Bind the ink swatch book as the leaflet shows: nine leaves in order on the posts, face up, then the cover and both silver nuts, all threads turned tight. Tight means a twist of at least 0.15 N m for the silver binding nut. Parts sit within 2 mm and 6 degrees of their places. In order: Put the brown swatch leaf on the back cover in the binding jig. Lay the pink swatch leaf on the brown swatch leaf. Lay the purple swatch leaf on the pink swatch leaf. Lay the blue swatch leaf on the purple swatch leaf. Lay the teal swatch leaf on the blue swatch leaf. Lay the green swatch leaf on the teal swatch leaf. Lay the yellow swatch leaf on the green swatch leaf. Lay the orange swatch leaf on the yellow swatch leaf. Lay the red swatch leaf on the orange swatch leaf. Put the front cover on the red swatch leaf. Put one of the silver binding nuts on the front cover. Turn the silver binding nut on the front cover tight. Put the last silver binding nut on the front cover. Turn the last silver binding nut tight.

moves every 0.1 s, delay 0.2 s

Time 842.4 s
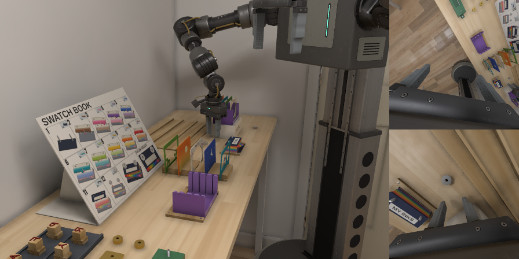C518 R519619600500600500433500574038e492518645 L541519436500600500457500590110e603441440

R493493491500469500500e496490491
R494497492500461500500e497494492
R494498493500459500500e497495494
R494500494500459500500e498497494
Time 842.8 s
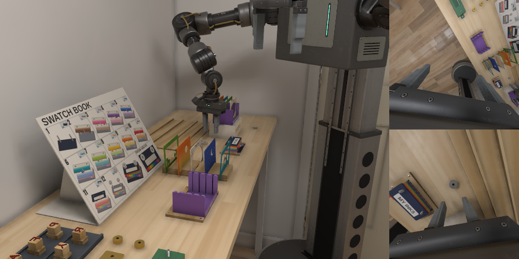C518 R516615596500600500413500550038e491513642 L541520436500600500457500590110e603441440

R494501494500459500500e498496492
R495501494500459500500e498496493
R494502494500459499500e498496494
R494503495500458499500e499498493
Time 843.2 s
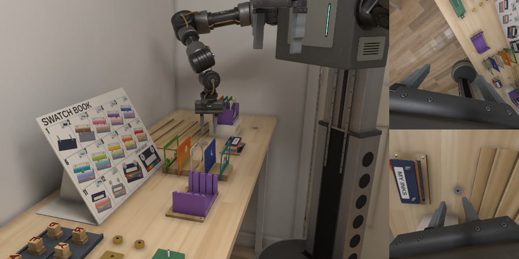C518 R514615593500600500400500494038e490511638 L541519436500600500457500590110e603441440

R494504495499459500500e499498495
R495505496499461500500e499498494
R496506497500464500500e500504497
R498507498500474500500e502510501
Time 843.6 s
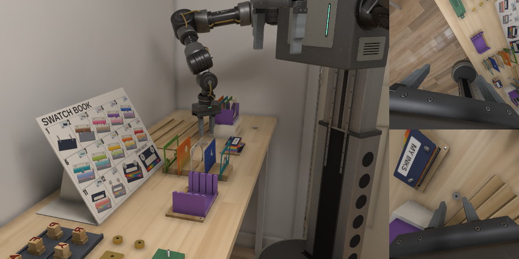C518 R511616591500600500420500441038e489510636 L541520436500600500457500590110e603441440

R500508499500485500500e502511504
R499505500500494500500e502508502
R500502500500498500500e501504501
Re500500501
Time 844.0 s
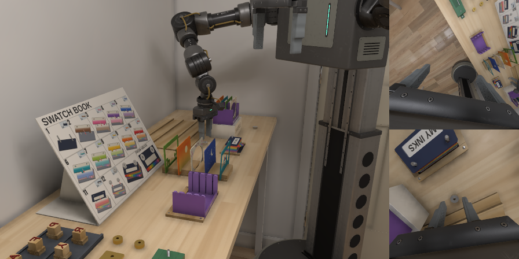C518 R511619590500600500442500419038e490513635 L541519436500600500456500590110e603441440

hold
hold
R500507500
R500514501500500500495
R500516501
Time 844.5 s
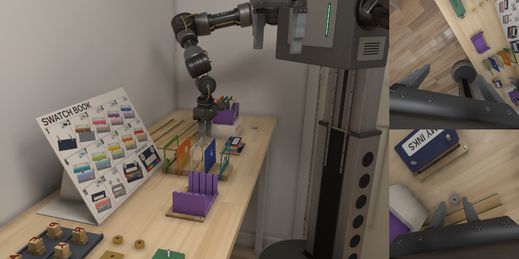C518 R511619590500600500443500418038e490514636 L541519436500600500457500590110e603441440

R499513500
R500508500500500500495
R500504500
R500501499500500500495
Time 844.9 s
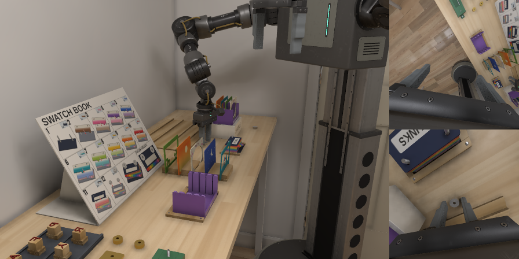C518 R510625590500600500443500418033e491518635 L541519436500600500457500590110e603441440

hold
R500500500500500500495
hold
hold
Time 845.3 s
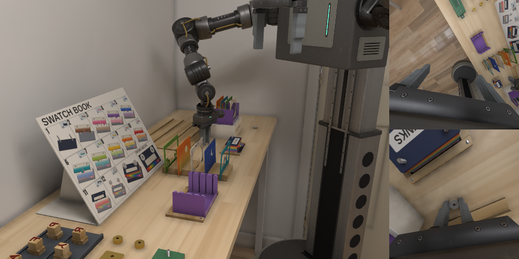C518 R510626590501600500443501418023e491519635 L541519436500600500457500590110e603441440

R503489498500499501495
R505478495500497501500
R508475492500491500500
R510478491500485499500
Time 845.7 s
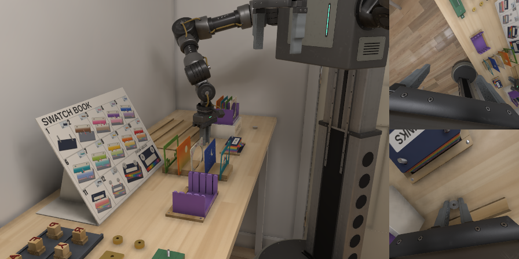C518 R511625590500600500444500417021e491518635 L541519436500600500457500590110e603441440

R512481489500482500500
R512482487500482500500
R513484486500482500500
R514484485500481500500
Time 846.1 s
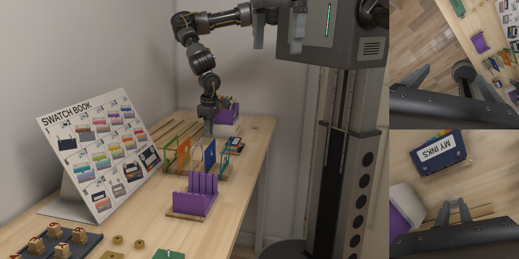C518 R515615586500600500459500409021e489512631 L541519436500600500457500590110e603441440

R515485485500481500500e498487475
R516485484500481500500
R517486483501482499500
R517488482501482499500
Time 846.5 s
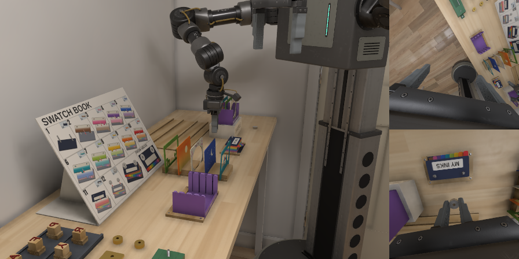C518 R520609581500600500482500402021e489507622 L541519436500600500457500590110e603441440

R518494481500482500500
R518500482499483500500
R514506487500487500500
R508510492500492500500
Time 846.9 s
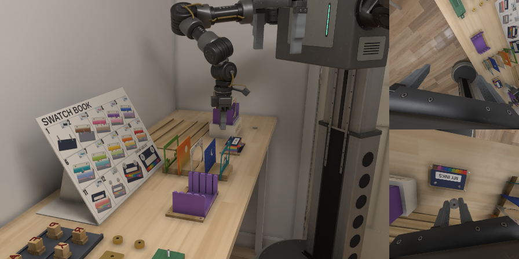C518 R527604573500600500511500401021e489504610 L541520436500600500457500590110e603441440

R504508497500496500500
hold
hold
hold
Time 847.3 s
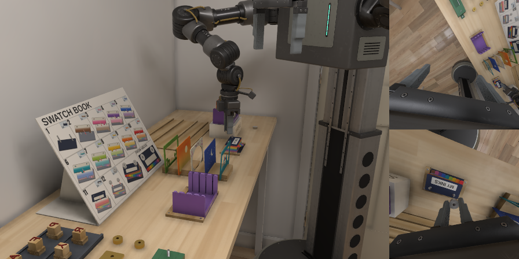C518 R532607570500600500524500403021e491508604 L541520436500600500457500590110e603441440

hold
R501507500
R501513500
R501517500
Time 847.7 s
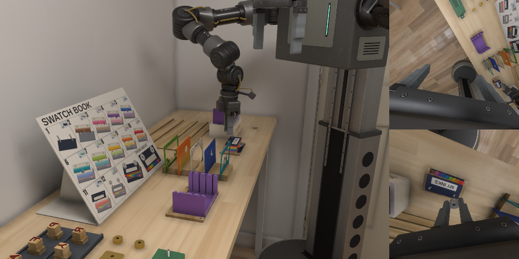C518 R532607570500600500525500403021e491508604 L541519436500600500457500590110e603441440

R500515500
R500512500
R500508500
R501507500
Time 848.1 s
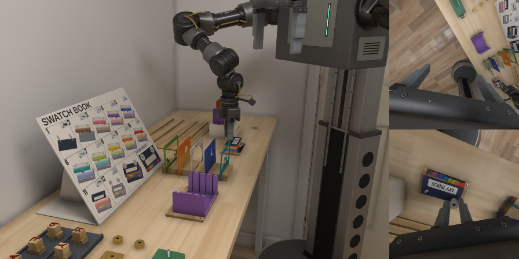C518 R532614570500600500525500403021e492513604 L541519436500600500457500590110e603441440

R501507501
R500504500500500500505
hold
hold
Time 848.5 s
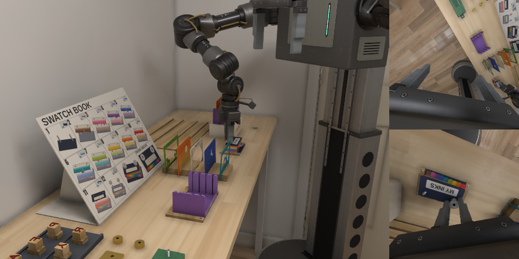C518 R532616570500600500525500403021e492516604 L541519436500600500457500590110e603441440

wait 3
R499501500500508500500
R499501500500519500500
R499501500500537500500
R499501500500553500500e501505503
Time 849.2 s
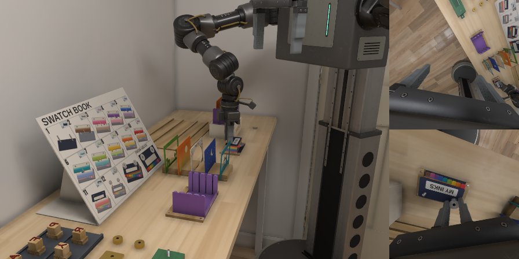C518 R532616570500600500518500402021e492516604 L541519436500600500457500590110e603441440

R500501500500562500500
R500501500500563501500
R499501500500564501500
R499501500500564500500
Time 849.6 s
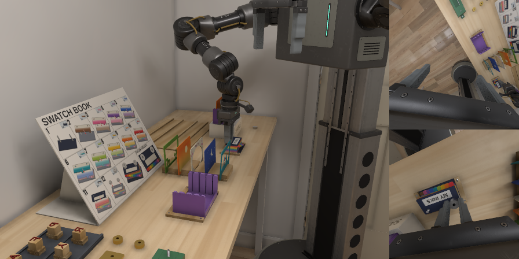C518 R532616570500600500448500415021e492518606 L541519436500600500457500590110e603441440

R499501500500564500500e501506504
R499501500500564500500
R499501500500565500500
R499501500500564501500
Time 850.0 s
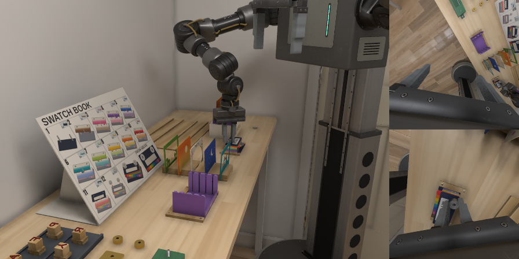C518 R532616570500600500401500487021e493521608 L541519436500600500457500590110e603441440

R499501500500565501500
R499501500500564500500e500498499
R499501500500564500500e499493495
R499501500501564500500
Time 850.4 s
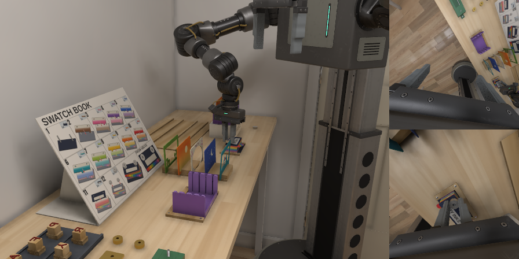C518 R532616570500600500428500569021e493524610 L541519436500600500456500590110e603441440

R499501500501563500500
R499501500500563500500e503506502
R500501500500564501500e500496495
R500501500500564500500
